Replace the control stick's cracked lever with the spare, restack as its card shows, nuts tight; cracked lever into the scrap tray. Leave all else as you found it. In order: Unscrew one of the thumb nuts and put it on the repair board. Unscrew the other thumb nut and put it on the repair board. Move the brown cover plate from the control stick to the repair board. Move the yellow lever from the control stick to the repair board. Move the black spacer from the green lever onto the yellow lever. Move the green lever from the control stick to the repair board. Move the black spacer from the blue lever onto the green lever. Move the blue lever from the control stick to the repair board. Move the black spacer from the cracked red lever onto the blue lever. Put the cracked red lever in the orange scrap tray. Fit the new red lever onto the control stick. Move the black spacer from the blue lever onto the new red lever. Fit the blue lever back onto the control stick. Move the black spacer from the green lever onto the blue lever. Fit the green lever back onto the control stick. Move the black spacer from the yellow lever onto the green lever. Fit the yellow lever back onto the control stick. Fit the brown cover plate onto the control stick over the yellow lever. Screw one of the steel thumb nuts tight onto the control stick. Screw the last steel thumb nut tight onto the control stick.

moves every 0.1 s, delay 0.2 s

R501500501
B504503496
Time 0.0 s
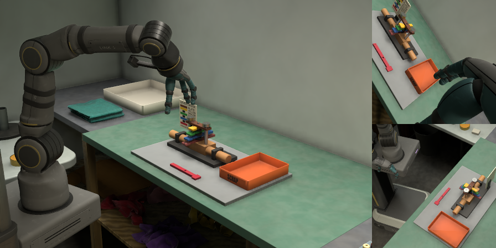C520 R494595548500600500555500583081t513490603i518589604m503590605e410563551

B513509485
B525517470
B537524458
B545529449
B549531444
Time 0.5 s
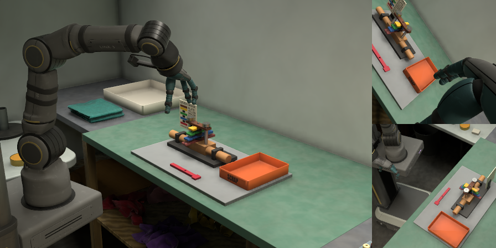C520 R495596550500600500560500580081t513490603i518589604m503590605e411563556

B549531444
B545529448
B538524457
B527517469
B514509483
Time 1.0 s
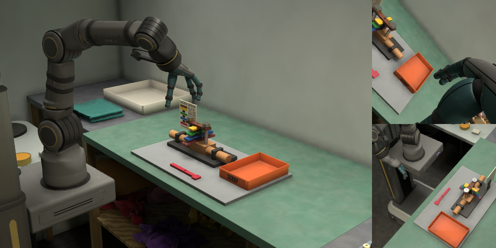C520 R497595561500600500576500565081t513490603i518589604m503590605e416563586

hold
hold
hold
hold
hold
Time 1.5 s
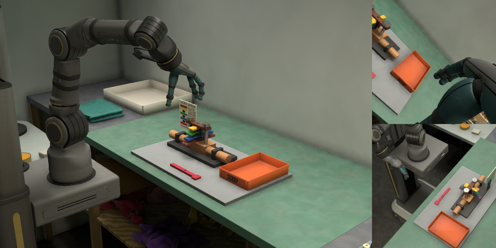C520 R497596561500600500578500563081t513490603i518589604m503590605e418563589

hold
Ri501500500
Rm501500500
Ri502500500m502500500
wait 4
R502500501i500499500
R506502503500503500500t500506501i500491501m500494500
R513504507500506500500t500511501i500486501m500488500
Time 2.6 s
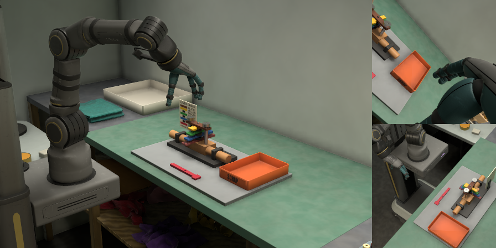C520 R497596562500600500578500563081t513490603i520589604m505590605e418563589

R523508513500511500500t500512501i500487501m500488500
R533511518500516500500t500512500i500488500m500488500
R544516524500521500500t500511500i500489500m500488500
R552518528500525500500t500511500i500495500m500489500
R554521534499528500500t501515499i500494499m500493499
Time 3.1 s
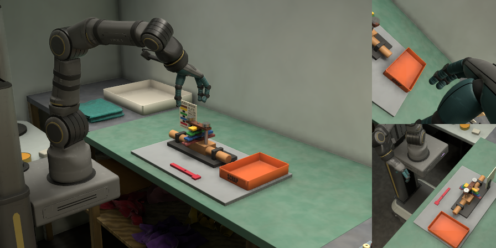C520 R503598565500600500584500554059t513503605i520573606m505576605e418563590

R553522539499530499500t500501500i500498500m500499500
R548524545499532499500t499500500m500499500
R544524550500534499500t499498500m500499500
R536525555500535499500m500498500
R528525559500535498500
